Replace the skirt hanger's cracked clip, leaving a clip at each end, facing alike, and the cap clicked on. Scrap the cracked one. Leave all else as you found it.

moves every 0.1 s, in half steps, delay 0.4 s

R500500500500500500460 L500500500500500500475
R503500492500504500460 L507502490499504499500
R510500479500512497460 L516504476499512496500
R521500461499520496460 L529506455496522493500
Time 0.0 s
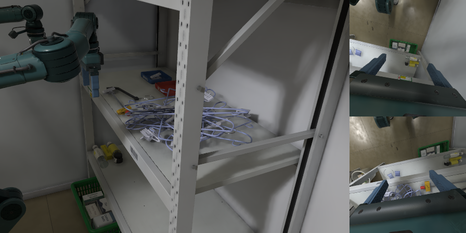C525 R432592491499600499453500589110e435545417 L361595565501600500453500588110e286552567

R528500443499528493460 L539508437493530490500
R532500433499534493460 L547510427493534487500
R534500431499536493466 L548510423493534487500
R534500431499536493500 L547512425492534486500
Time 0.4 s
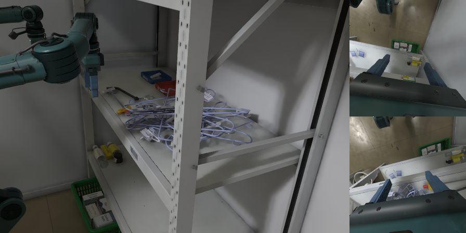C525 R433592487501600499459501591086e435545415 L364596562503600500459502591087e287551567

R534500429499536493500 L547512425492536486500e542484504
R534500429499536493500 L548510423492536486500e547478502
R532500430499536493500 L548510423492536486500
R532500430499536493500 L548510423492536486500
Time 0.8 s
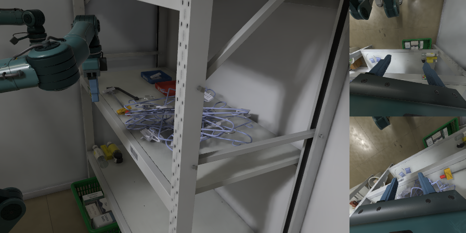C525 R440592473506600498483503598050e438545402 L374598546510599493483509598085e294549569

R534500429499536493500 L548510423493536487500
R535500430497536494500 L547510425493534487500
R534500429496536493500 L547510425492534486500
R532498430497536491500 L545510426492536486500e567496489
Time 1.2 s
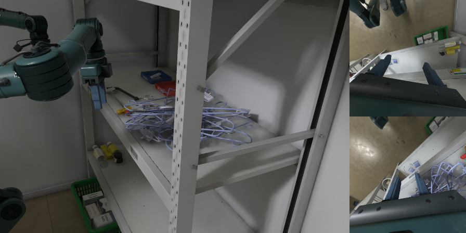C525 R447592458510599495511504599038e439545388 L384600529517597483512515598085e304545569

R532498430499536493500 L547510425492536486500e570498486
R534500429499536493500 L545510423492536486500e570502483
R532500430499536493500 L547510425492534486500
R531500431499534493500 L545510426493534487500
